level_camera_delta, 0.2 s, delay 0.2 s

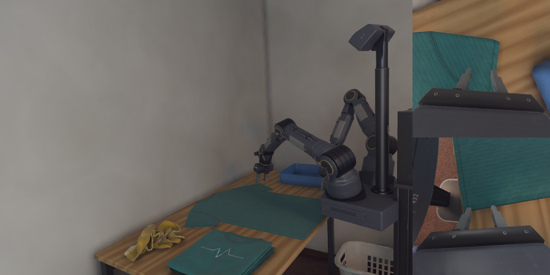R 610 585 1680, -31 87 -37, -74 2 67, 45. L 297 586 1953, -15 92 37, 92 0 39, 45. Base. Camera 1404, -1 15 99, 100 8 0

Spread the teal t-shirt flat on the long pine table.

R501519492500490503500 L506519515503502502500 B500500500
